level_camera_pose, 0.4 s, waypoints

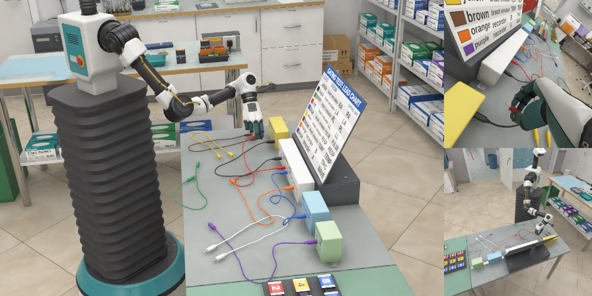R 98 886 1901, 7 100 1, 8 0 -100, 7, tips 14 34 124, 23 58 125, 5 54 125, -11 43 56, -22 42 51. Base. Camera 969, -3 44 90, 100 6 0
R525721725507600501508500400007t500500500i500500500m500500500r500500500l500500500 B500500500

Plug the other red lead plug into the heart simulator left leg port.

R525725752508600501508500400000t502520493i499492496m501489494
